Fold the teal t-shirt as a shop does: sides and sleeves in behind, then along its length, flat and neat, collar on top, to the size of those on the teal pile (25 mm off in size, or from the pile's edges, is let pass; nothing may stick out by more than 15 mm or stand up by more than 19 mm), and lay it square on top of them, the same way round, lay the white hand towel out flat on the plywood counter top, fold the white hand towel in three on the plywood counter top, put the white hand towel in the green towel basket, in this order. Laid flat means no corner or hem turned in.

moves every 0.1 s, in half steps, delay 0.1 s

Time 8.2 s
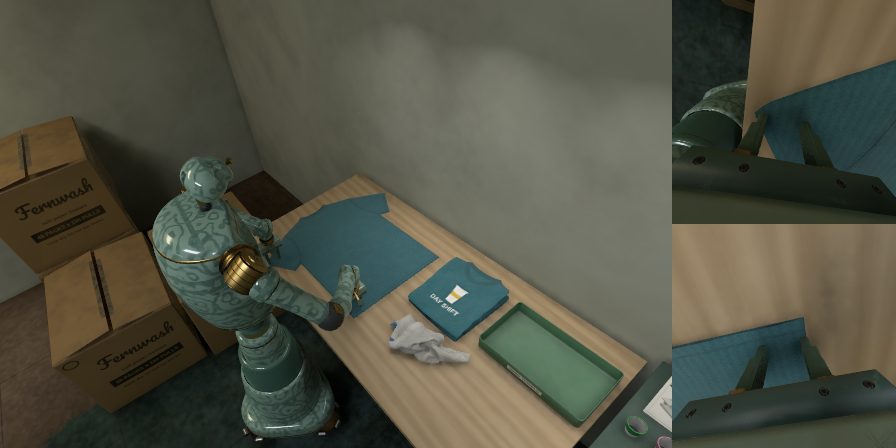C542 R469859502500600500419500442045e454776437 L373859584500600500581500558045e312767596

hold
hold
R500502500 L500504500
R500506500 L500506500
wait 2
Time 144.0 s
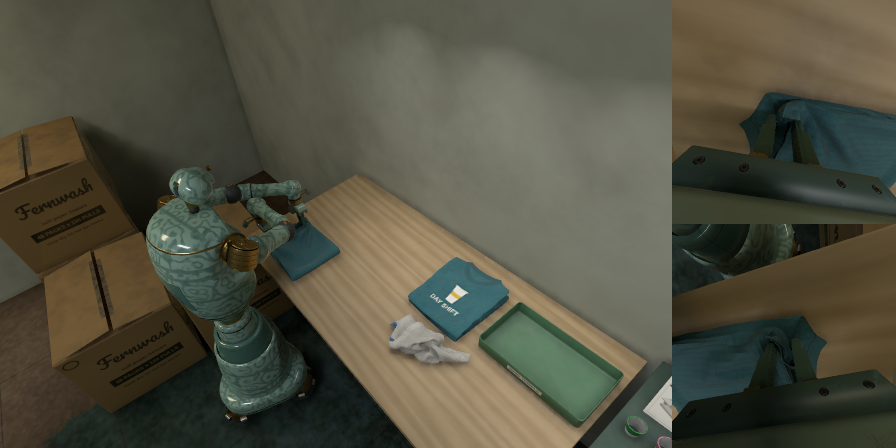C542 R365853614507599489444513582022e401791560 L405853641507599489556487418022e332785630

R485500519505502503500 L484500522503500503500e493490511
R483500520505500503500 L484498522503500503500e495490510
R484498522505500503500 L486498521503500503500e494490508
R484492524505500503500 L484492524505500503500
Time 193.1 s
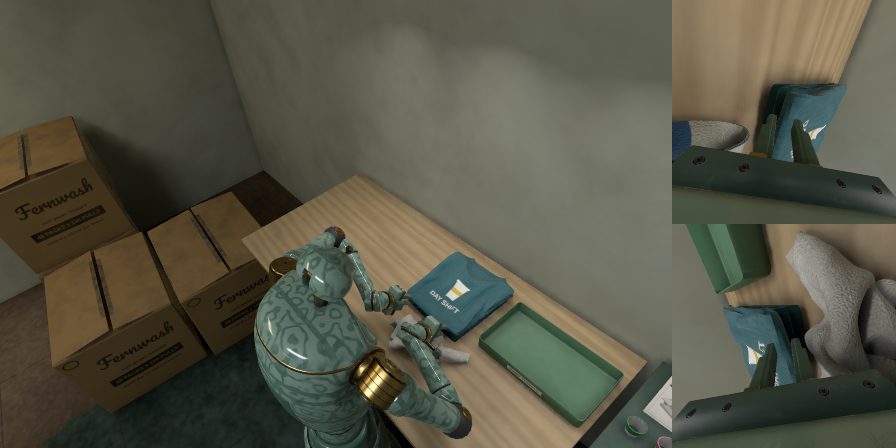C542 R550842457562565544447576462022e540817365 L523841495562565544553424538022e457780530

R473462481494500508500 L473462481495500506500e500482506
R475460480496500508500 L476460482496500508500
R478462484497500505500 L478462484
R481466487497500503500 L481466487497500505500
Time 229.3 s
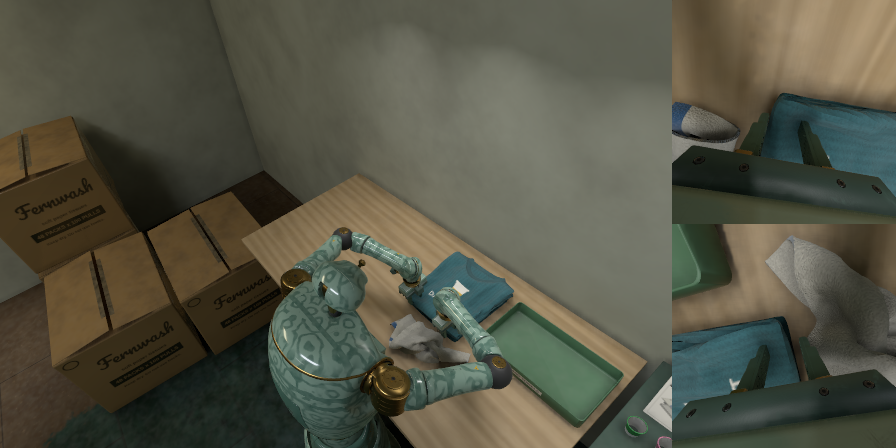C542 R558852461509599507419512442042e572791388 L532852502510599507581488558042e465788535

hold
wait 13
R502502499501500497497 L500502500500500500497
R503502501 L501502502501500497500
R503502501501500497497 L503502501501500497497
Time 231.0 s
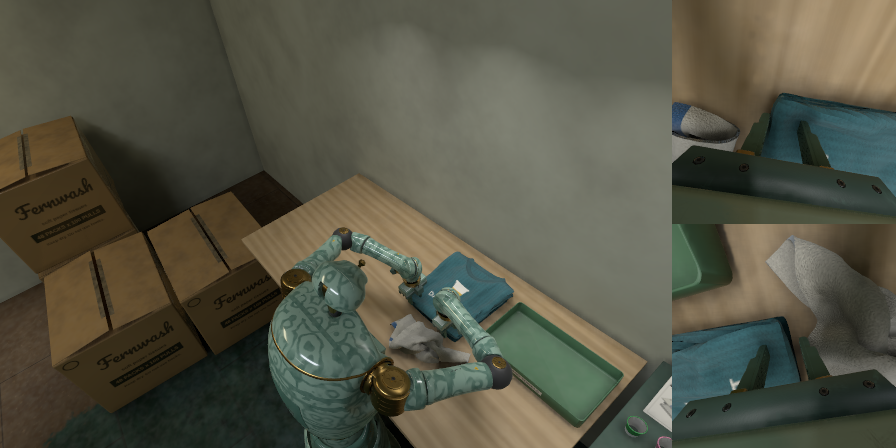C542 R558852461510599507419513442039e572792388 L532852502510599507581488558039e465788535

R503500501 L503500501501500497500
R503500501501500497497 L503500501501500497497
L501500502501500497500
R501500502501500497497 L501500502503500497497
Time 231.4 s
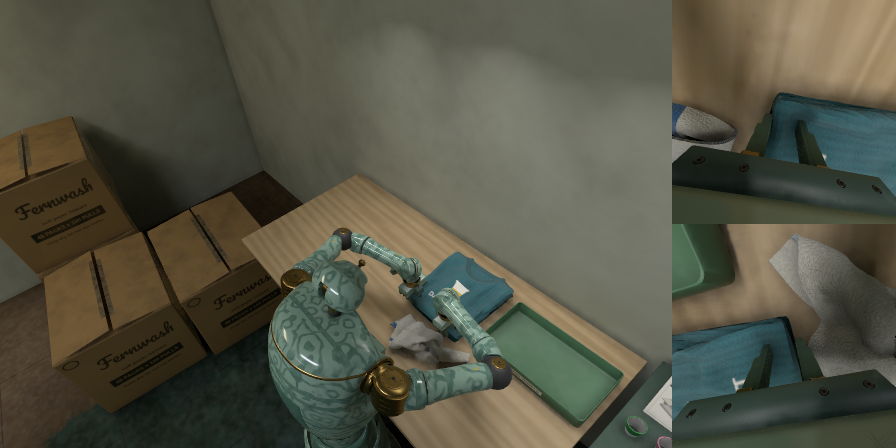C542 R559852461512599508419515443033e572792388 L533852502512599508580485558033e465788535

R503500501503500497500 L503500501503500497500
R503500501503500497497 L503500501503500497497
R503500501503500495500 L503500501503500497500
R503500501503500495497 L501500504503500495497
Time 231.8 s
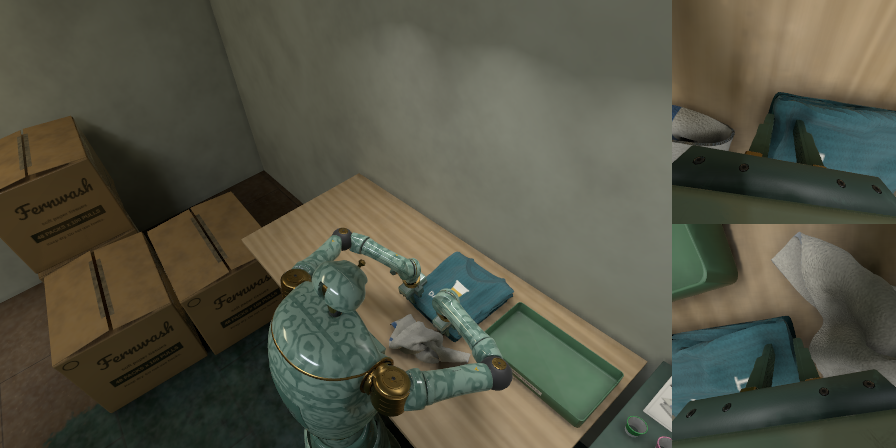C542 R559852462514598510420518443027e572792387 L533852503514598511580482557028e465788535

R503498501503500495500 L503500503503500495500
R503498501503500497497 L503500501503500497497
R503500501503500497500 L503500501503500497500
R503500501501500497497 L503500503501500497497
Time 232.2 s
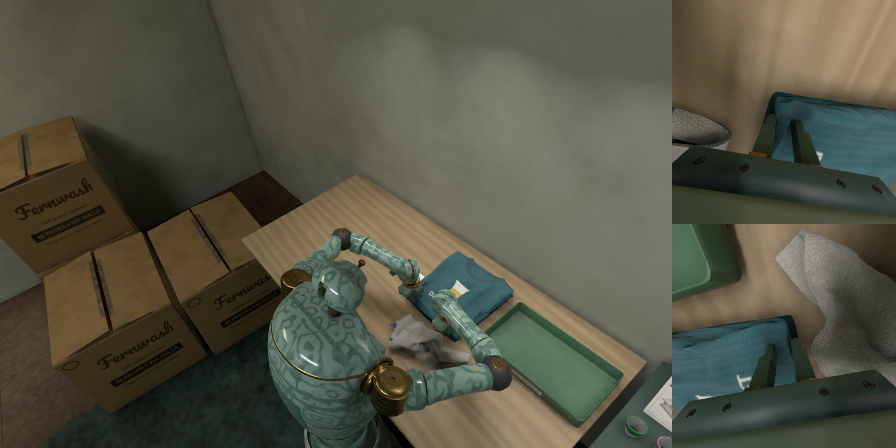C542 R560852462518598513421522443022e572792387 L534852503517598513579479557023e464788535

hold
R503498501500500500497 L503500501500500500497
R503500501 L503500501
R503500501500500500497 L503500501502500499497
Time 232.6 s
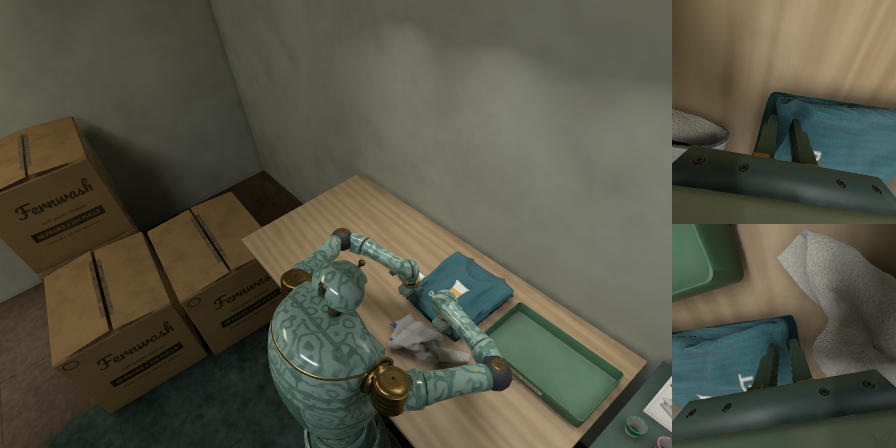C542 R560852462518597513421522443017e572792387 L534852503518598513579478557018e464789535

R503500503 L503500503
R503498503500500500497 L503500503500500500497
hold
R502500499500500500497 L500500500500500500497
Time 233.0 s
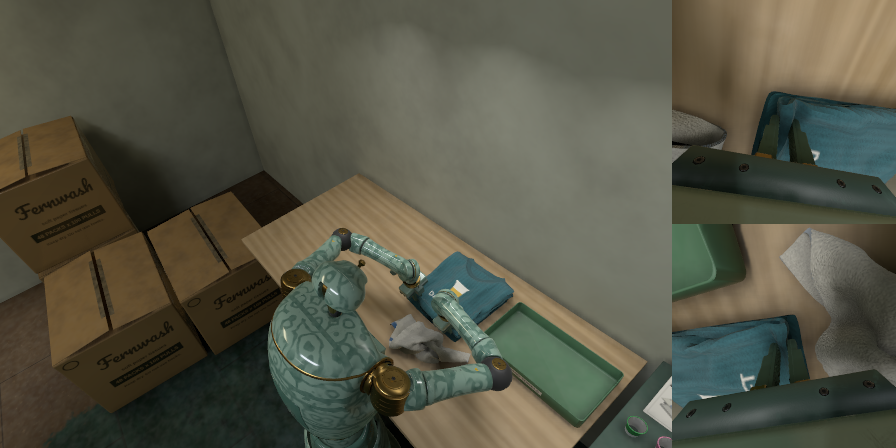C542 R561852463518598513421522443012e572792387 L535852504518597513579478557014e464789535

hold
R500500500500500500497 L500500500500500500497
hold
L500500500500500500497
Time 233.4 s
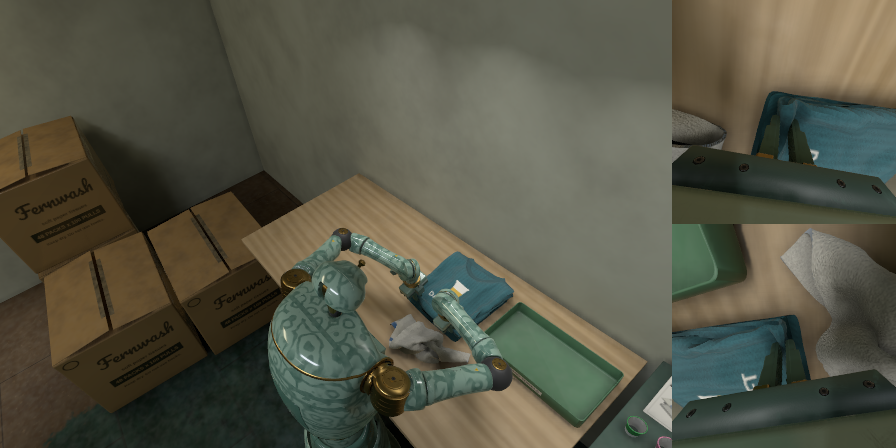C542 R561851463518598513421522443007e572792387 L535852504518597513579478557012e464788535

hold
L500500500500500500497
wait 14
R500500500500500500497 L501500502500500500496
hold
L500502500
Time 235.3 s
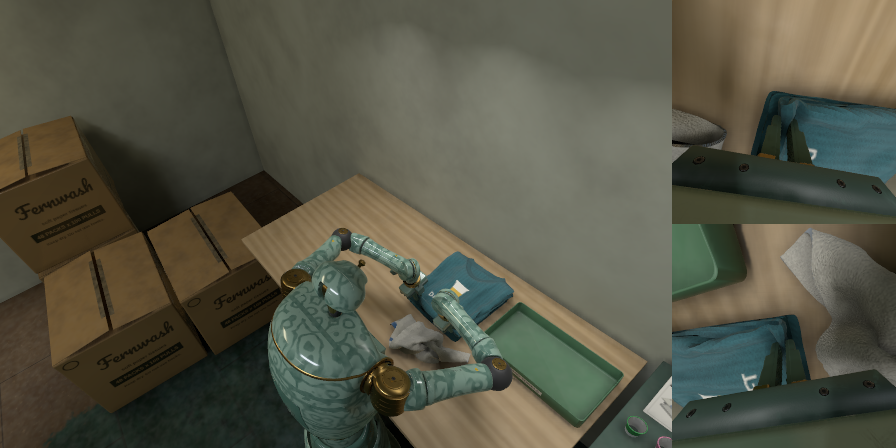C542 R561851463518598513421522443006e572792387 L535851504518598513579478557009e464788535

hold
L500502500500500500497
hold
L500502500500500500497
L500502500500500500497
L500502500500500500497
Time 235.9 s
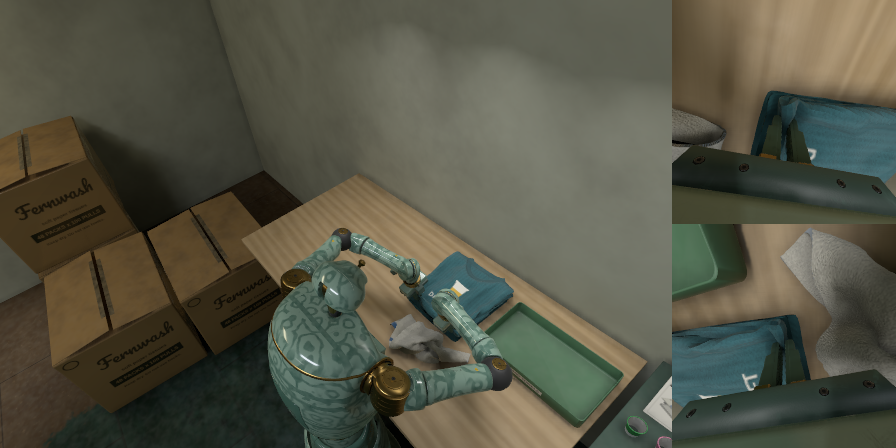C542 R561851463518598513421522443006e572792387 L535851504518597513579478557008e464788535

hold
hold
L498502501
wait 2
R505488503501500497500 L503490503502500499500
R511474507503500495500 L506478505503500497500
R514462510505500494500 L508468506503500495500
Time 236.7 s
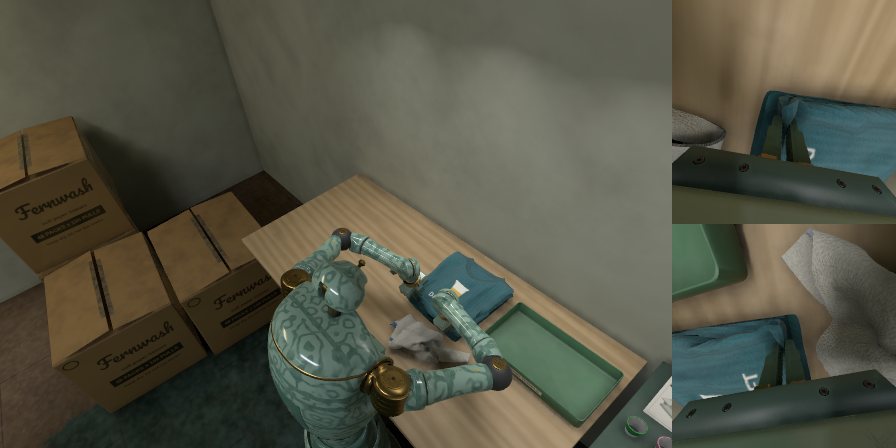C542 R562850463519597513421523443006e572791387 L535850504519597514579477557008e464787536

R516454512505500494500 L511460509505500494500
R516452510505500494500 L511458509505500494500
R516456510505500494500 L511460507505500494500
R514462510503500495500 L510464505505500494500
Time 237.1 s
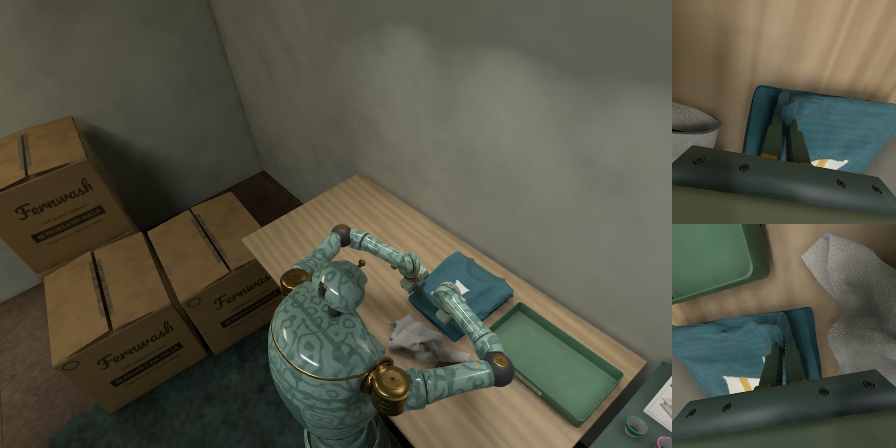C542 R565840466523596517422528444006e573785387 L538841506523596516578472556008e465782536

R511468507501500496500 L508470506
R506480505501500497500 L503484503
hold
hold
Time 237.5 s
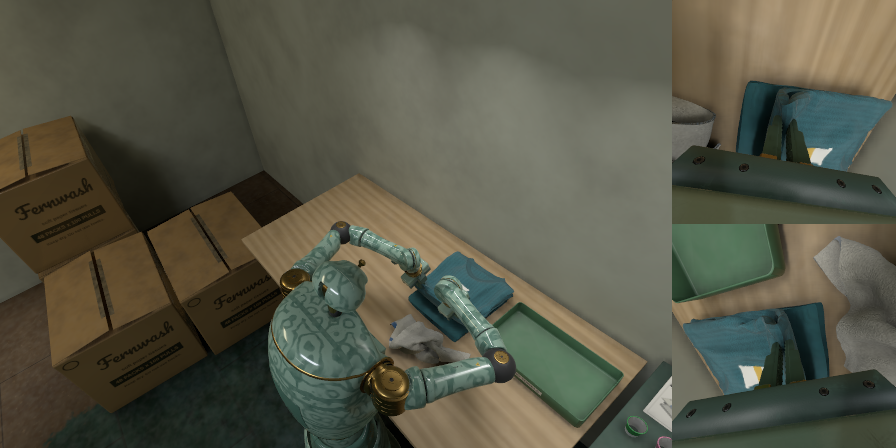C542 R567835467525595518423531444006e573783388 L539837507525595518577470555008e465780536

L500498500
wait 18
R502496499 L500496500
R510482505501500497500 L508482506501500497500
R519466513503500495500 L519466513505500494500
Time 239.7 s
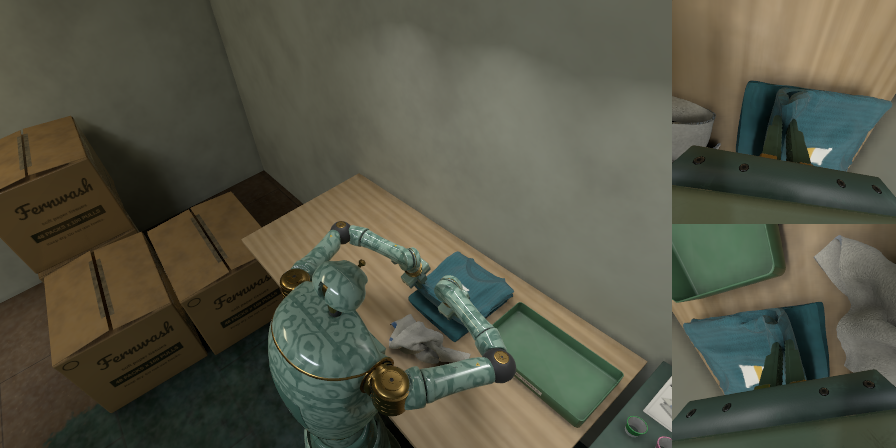C542 R568834467525595518423531444006e573782388 L539836508525595518577469555008e465780536

R522454518505500494500 L526454517505500494500
R527448519505500494500 L529448518505500494497
R529438520506500492500 L529438520506500492500
R527432521506500492500 L529432520505500490500
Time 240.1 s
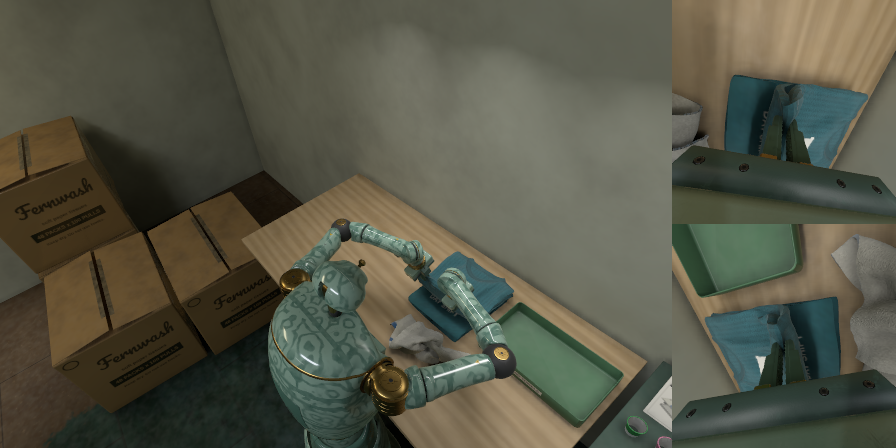C542 R573824471529593521424536445006e573777390 L545826511529593521576464554007e467774535

R525426520506502492500 L527424519507500489500
R524420516507502489500 L524418518508500491500
R521414514507500489500 L522416516508500491500
R519414513508500491500 L521414514507500489500
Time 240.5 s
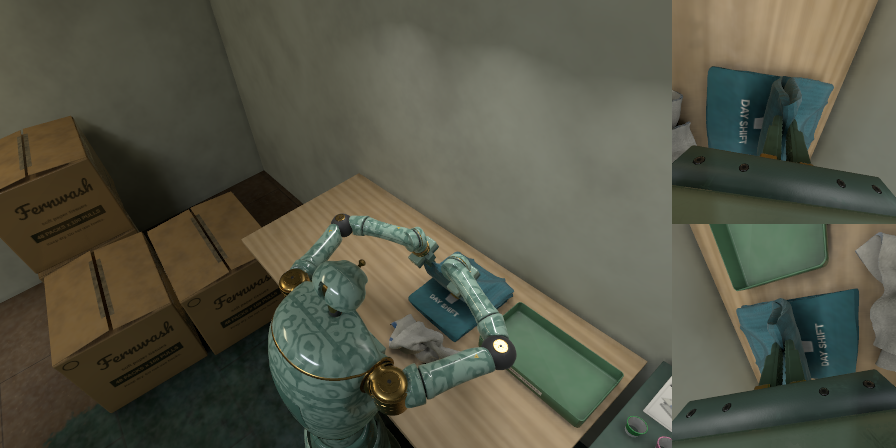C542 R579807476536590525427544448006e572768392 L551809516535590525573456552007e468766534

R516414512506500492500e494468508 L518412511505500490500
R514414510505500490500e492466509 L516412510506500492500
R511416509506500492500 L514414510506500492500
R509418508506500492500 L511418507506500492500
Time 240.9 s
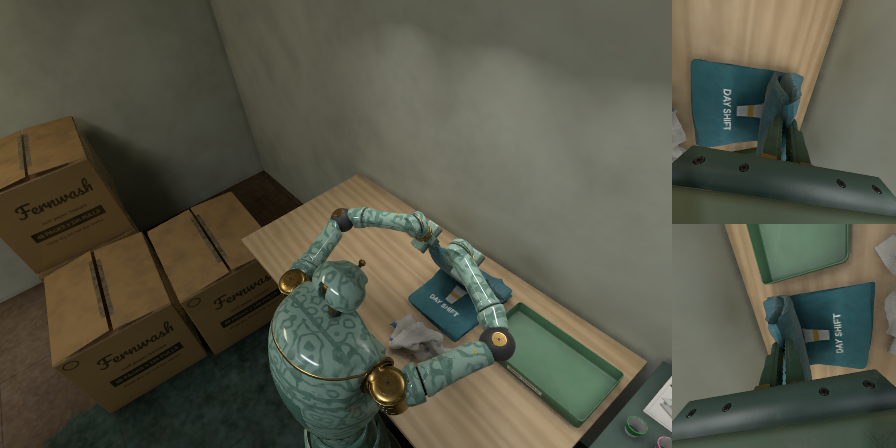C542 R583788478541586529430550450006e570760394 L555790518541586529570449550007e469757532

R508424504506500492500 L506426505506500492500
R507432502506500492500 L505432503506500492500
R503442501505500494500 L503440503505500494500
R500452500503500495500 L501450502503500495500
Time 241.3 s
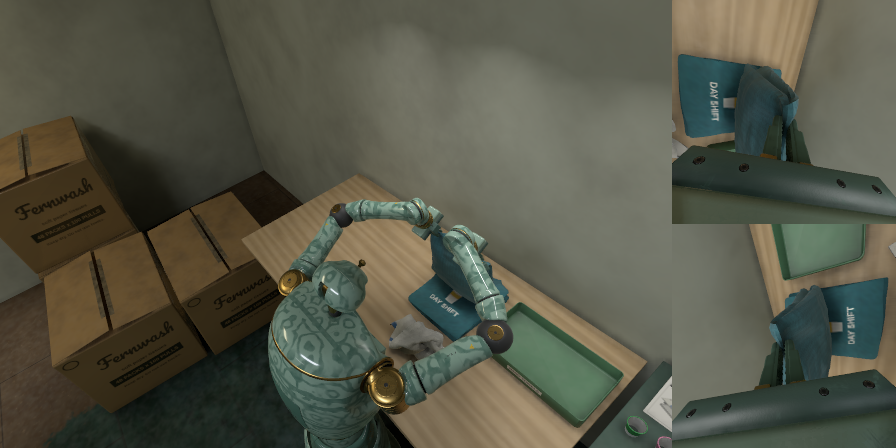C542 R584773479545583533432556452006e568752395 L557774520546583533567444548007e469750529

R498470501 L500470500
hold
R500498500 L499500498502500499500
hold
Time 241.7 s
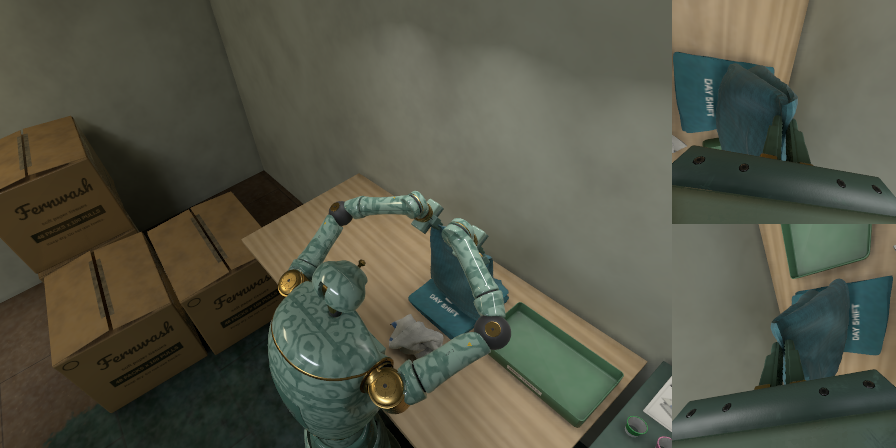C542 R584767479547582533433557452006e567750395 L557769520547582533566442548007e469748529

L497498499
hold
hold
hold
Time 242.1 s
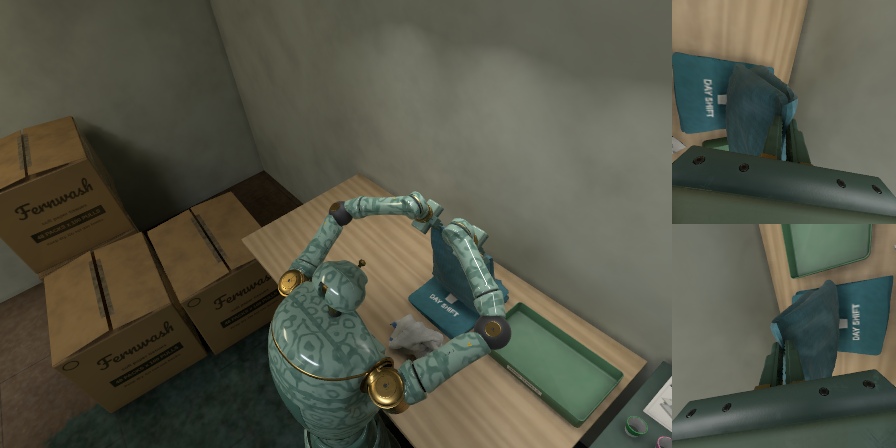C542 R584767479547582533433557452006e567750395 L557769520547581534566442547007e469748529

hold
hold
R497496499 L497496499
R497486497e496486495 L497486499e497488497
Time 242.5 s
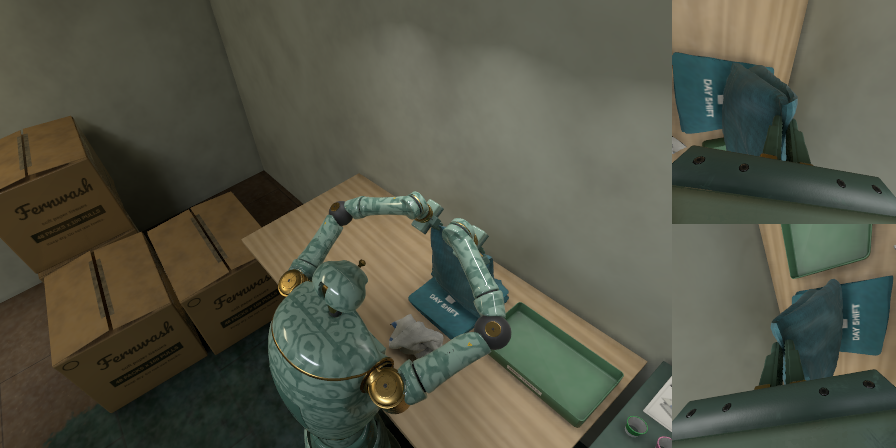C542 R584767479547582533433557452006e567750395 L557769520547582534566442547007e469748529

R497468497502500499500e489466493 L497468499e496474493
R495452497e486452494 L494452495e496460489
R495444497e482448497 L494444495e496454487
R497448499e485450498 L497446499e498456486
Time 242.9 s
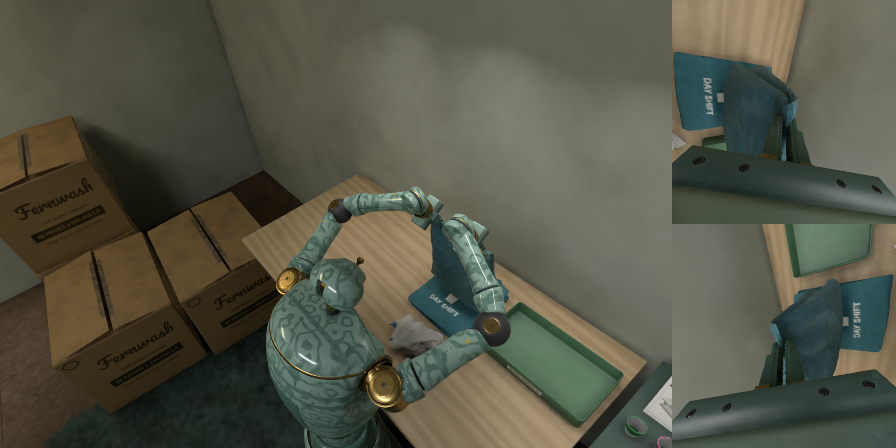C542 R584759479547582534433558453006e564741394 L556761519547581534566442547007e468740526

R500454500e485456500 L501454502e498462488
R500460500e487462500 L503462501e499466490
R502466499e490466501 L500466500e500470492
R502474499e494472500 L500474500e498476494
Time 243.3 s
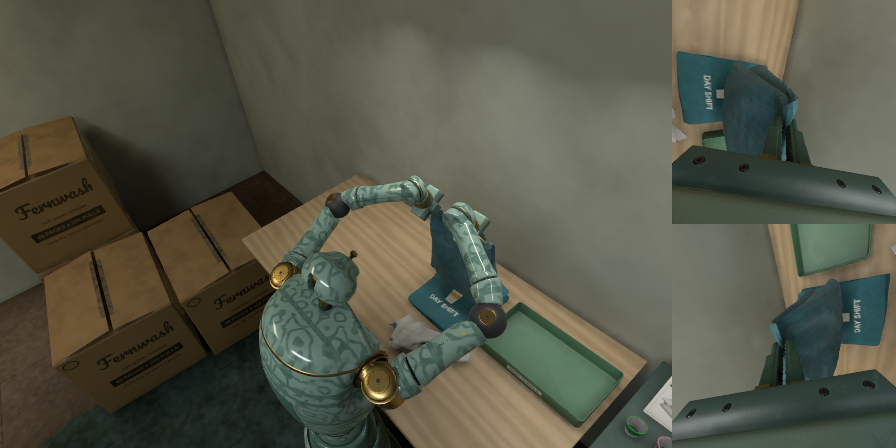C542 R584750479547582534433558453006e562732394 L557751519547582533567442547007e467732523

Re497484499
R500498500
L501502502
hold
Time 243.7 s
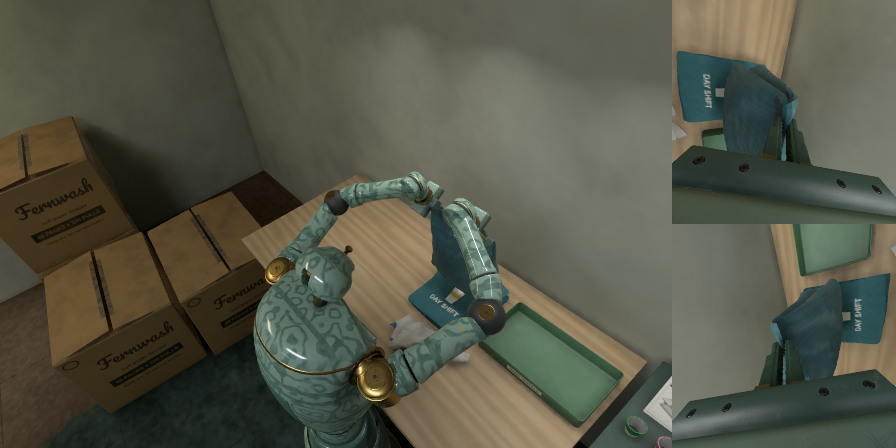C542 R584748479547582534433558453006e561730394 L557749520547582534566442547007e467731523

hold
hold
hold
hold
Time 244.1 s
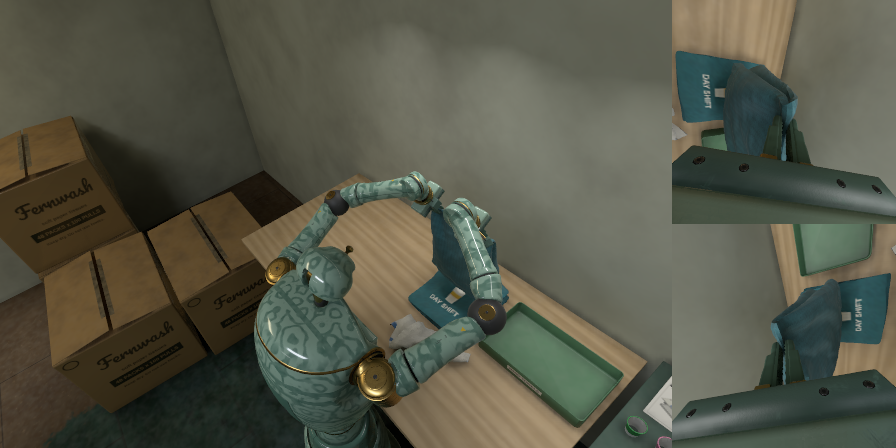C542 R584747479547582534433558453006e561730394 L557749520547581534566442547007e467731523

hold
hold
hold
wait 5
B500501500
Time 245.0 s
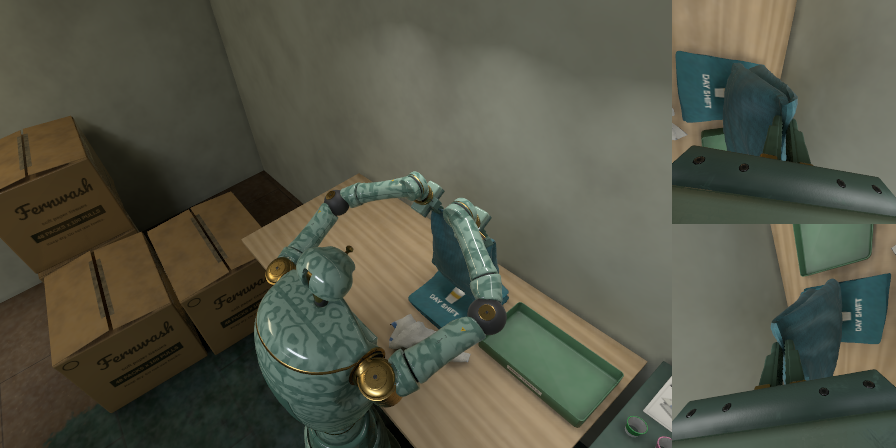C542 R584747479547582534433558453006e561730394 L557749520547582534566442547007e467731523

B500504500
B499509499
B499515498
B499520498
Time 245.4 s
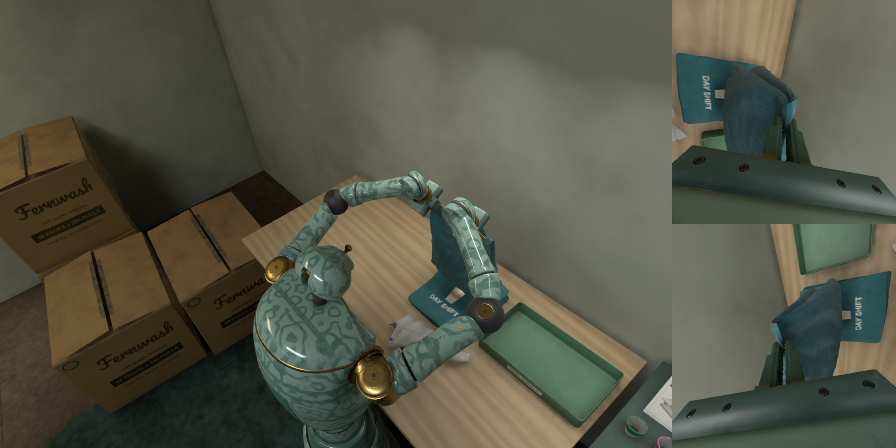C542 R582748481547582534433558453006e559730396 L555749522547582534567442547007e465731526

L496498501 B498524498
B498528498
B498533497
B497537497
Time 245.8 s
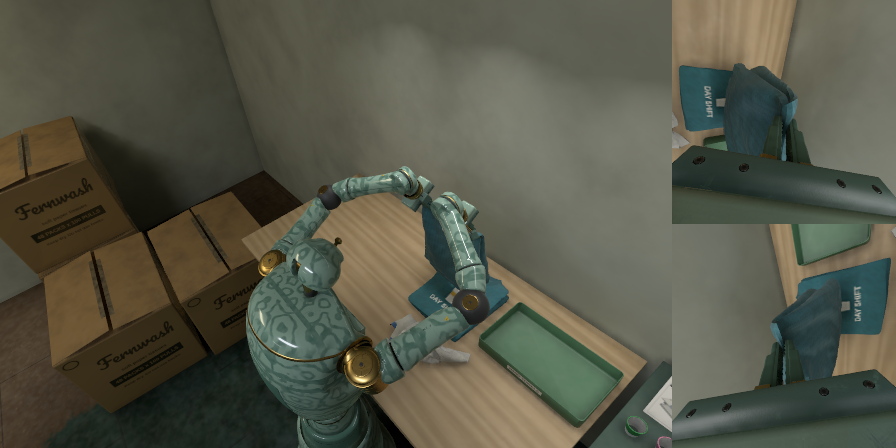C542 R575747490547582534433558453006e551730405 L548749531548581533567442547007e458731535

B497540497
B497544497
B497548496
B496551495
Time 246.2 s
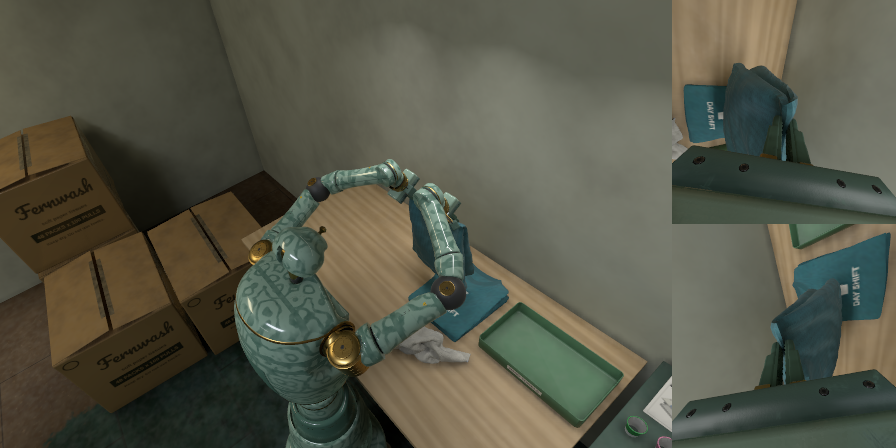C542 R563747503547582533432558454006e538730419 L537749544548582533567442546007e447731550

B496553495
B496555496
B496557496
B496559495
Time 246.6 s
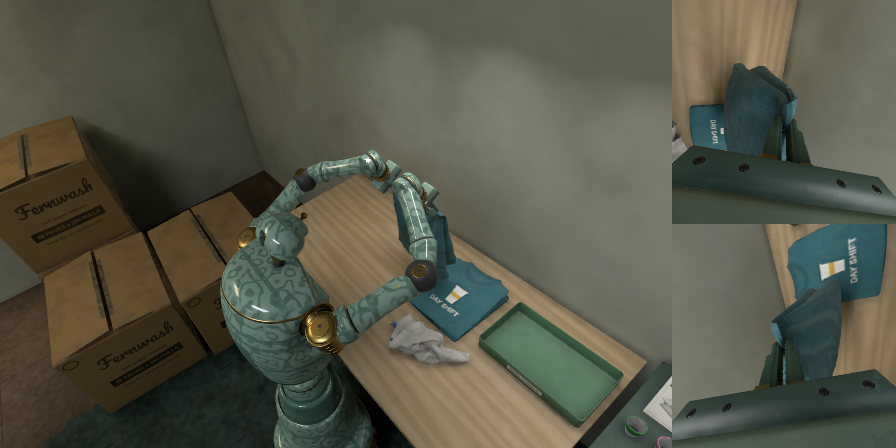C542 R549747520548582532432558455006e523730436 L523749562548582532568442545007e433731568

B496560495
B496561495
B496561495
B496561495
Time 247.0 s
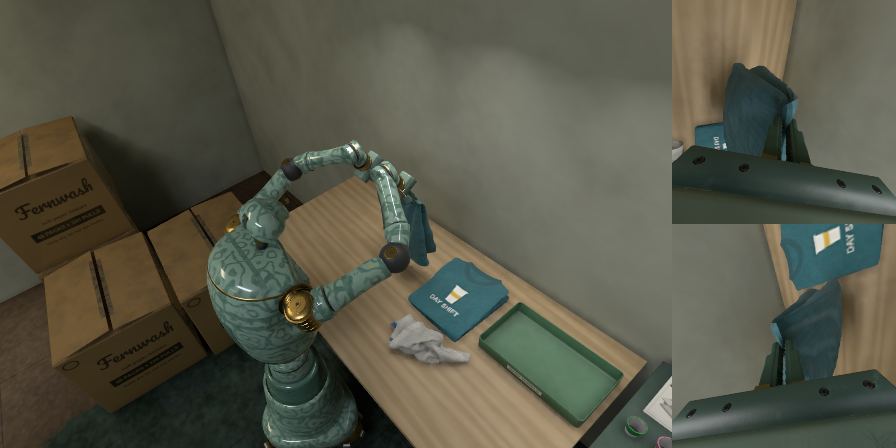C542 R533747539548582532431558456006e506730455 L508749581549582531569442544007e418731589

B496560495
B496559495
B496557495
B496557495
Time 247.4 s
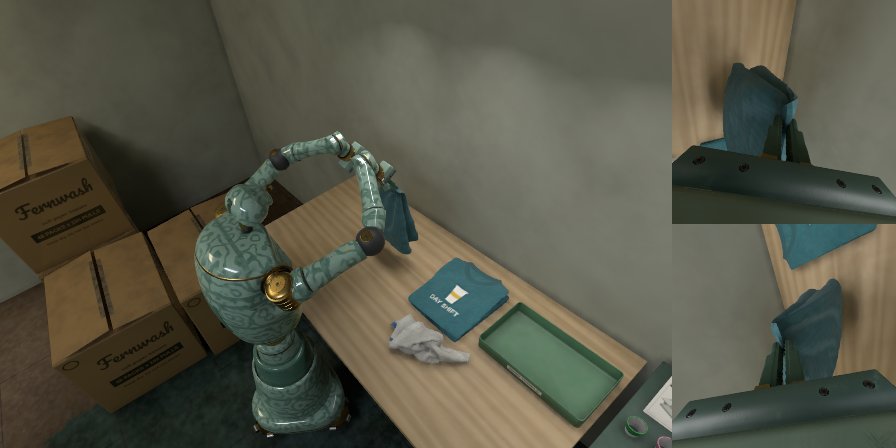C542 R518747558549582531431558457006e489730475 L493749600549582530569442543007e404731610

B496553495
B496551496
B497549496
B497546496
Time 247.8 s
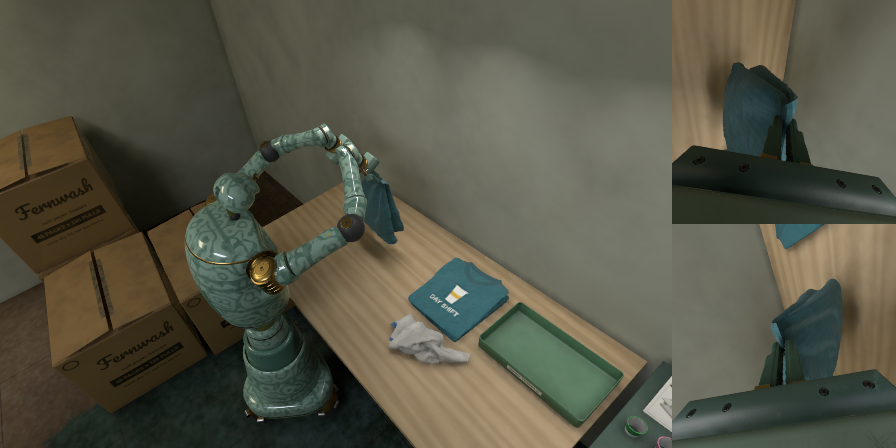C542 R505747575549582530430558458006e475730491 L481749617550581530570442542007e392731628

B497542497
B497538497
B498534497
B498530497
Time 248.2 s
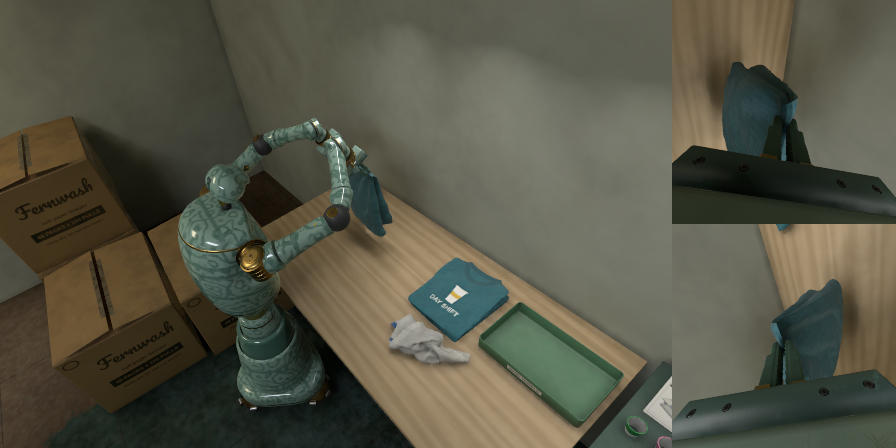C542 R495747587550582530430558459006e465730504 L472749630550581529570442541007e383731641

B498526498
B498521499
B499516499
B499511499
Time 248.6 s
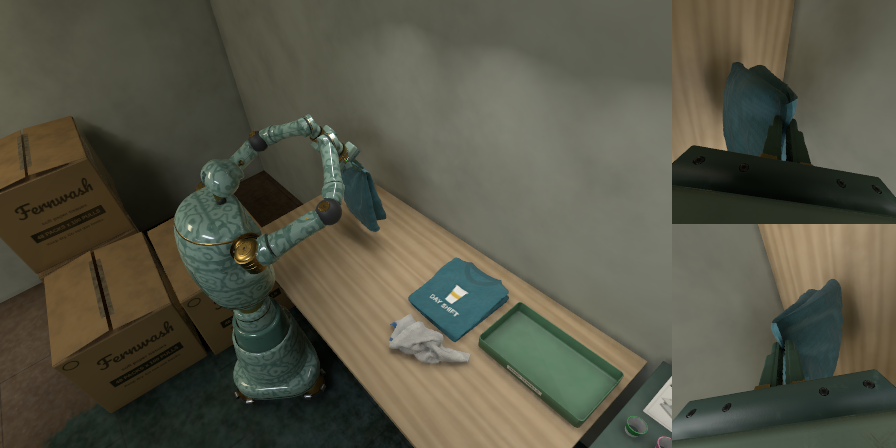C542 R490747595550582529429558459006e459730512 L467749637550581529570442541007e378731649

B500506499
hold
hold
hold
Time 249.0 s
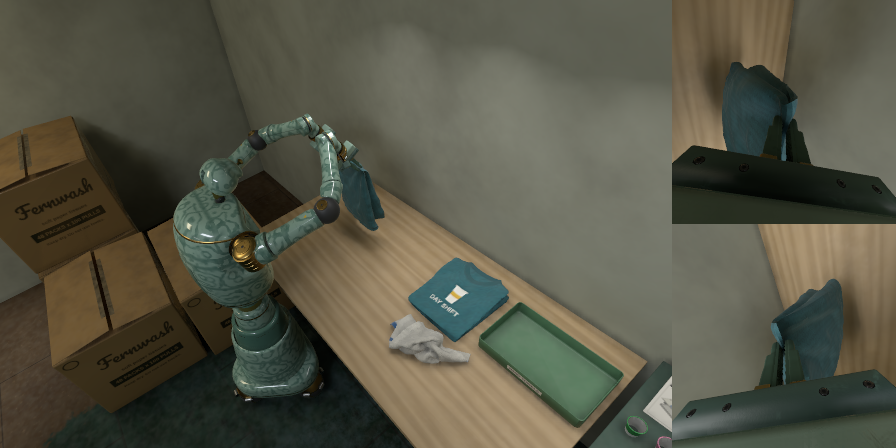C542 R490747596550582529429558459006e458730513 L466749638550582529571442541007e377731650

hold
hold
hold
hold
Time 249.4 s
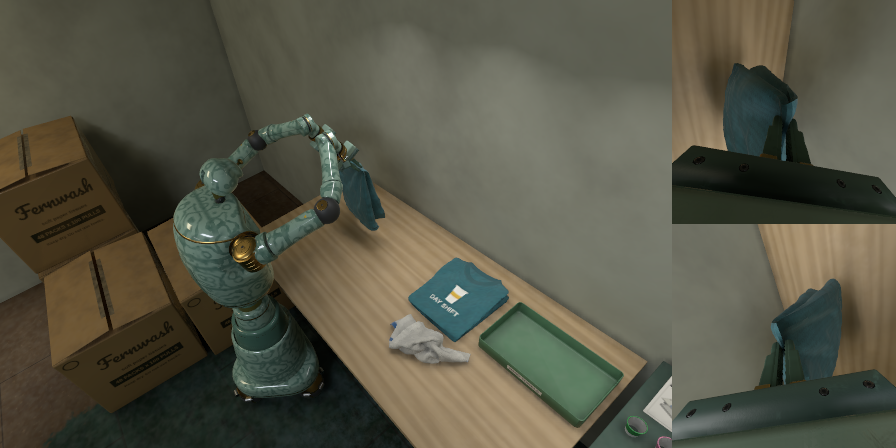C542 R490747596550582529429558459006e458730513 L466749638550582529571442541007e377731650

hold
hold
hold
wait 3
R487498498501504502500 L494498502501504502500
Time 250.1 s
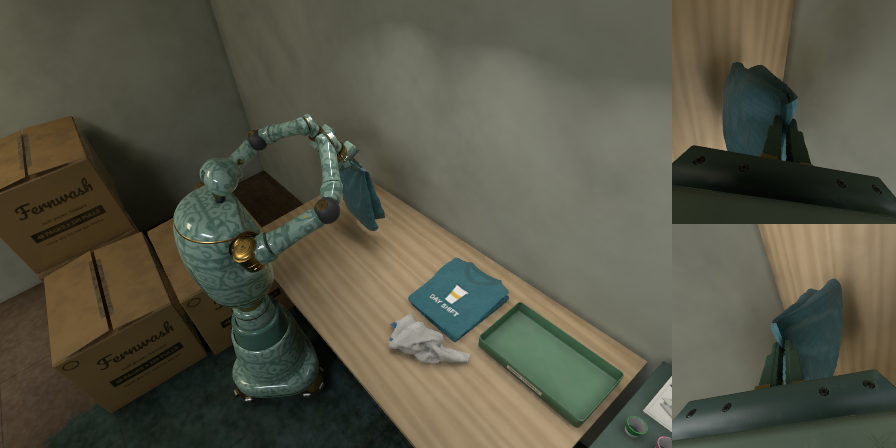C542 R490747596550582529429558459006e458730513 L466749638550582529571442541007e377731650

R475498495499510504500 L489498504499510504500
R467498495497512505500 L487498504499512504500
R463500497498512507500 L485498507500512506500
R461498497498514507500 L485500507498512507500
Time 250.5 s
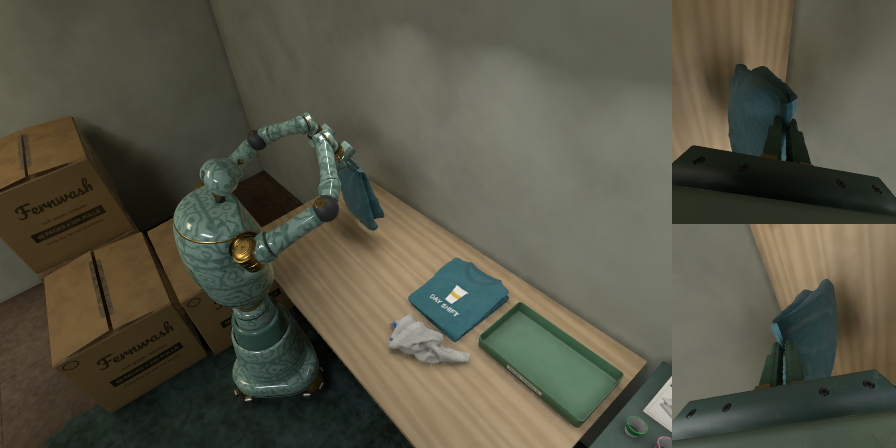C542 R484748595549583525425555464006e457726514 L464749639550583525575444536007e375731652

R461500495498514507500 L485500507498514507500
R457498497498514507500 L483500505499516509500
R453500498499516509500 L481498506499516509500
R453500498499518509500 L481500508499518509500
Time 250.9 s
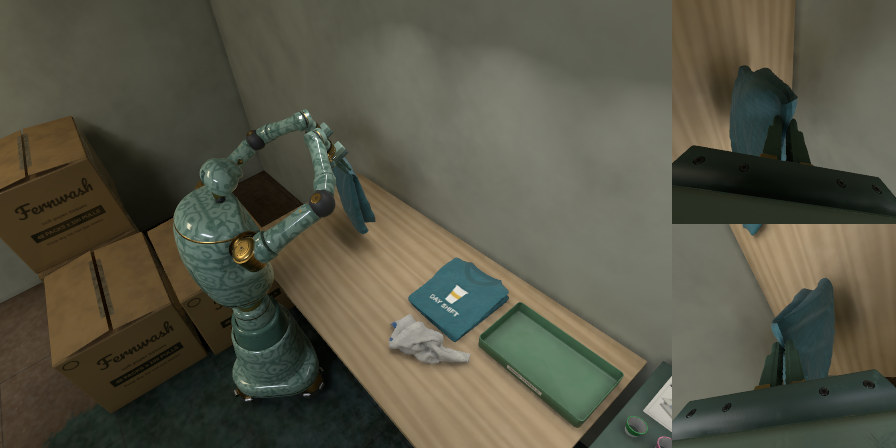C542 R475748594547586519418551472005e454721516 L461749641547586519582450528007e373732654

R451500498499520509500 L480500508499518509500
R448500500497520511500 L479500507499518509500
R444500501497520511500 L478502505499520511500
R444500501499520511500 L477502507497522511500
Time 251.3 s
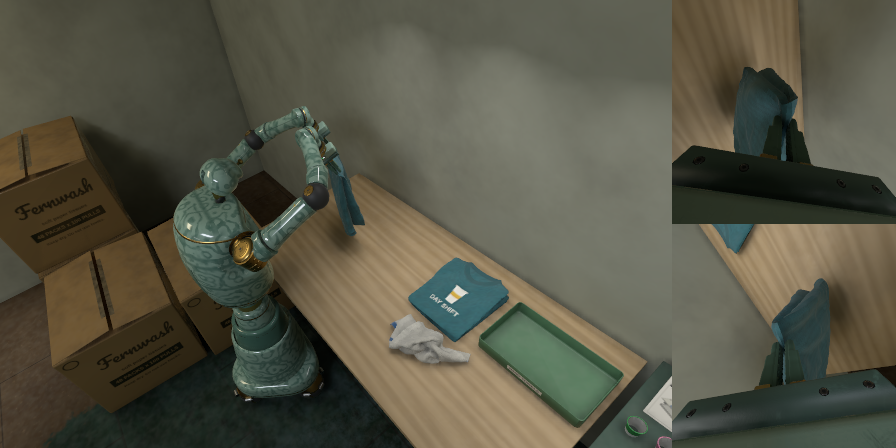C542 R464748594542590511411544484005e449714519 L457750643543590511588456516007e371733656

R444500501499520511500 L477502507497522511500
R440500504497522511500 L476502505499522511500
R441502506497522511500 L476502505499522511500
R439502506497522511500 L475502506497522511500
